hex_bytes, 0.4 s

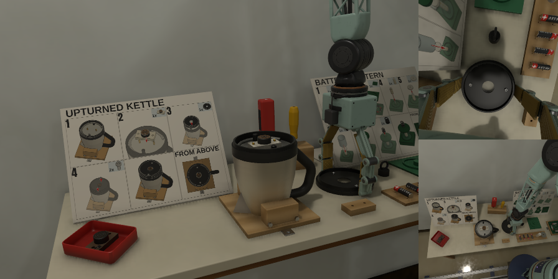R 350 421 903, 0 100 0, 29 0 -96, 151. Camera 1194, -2 29 96, 100 7 0

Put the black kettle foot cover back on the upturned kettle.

80080276B800800800458
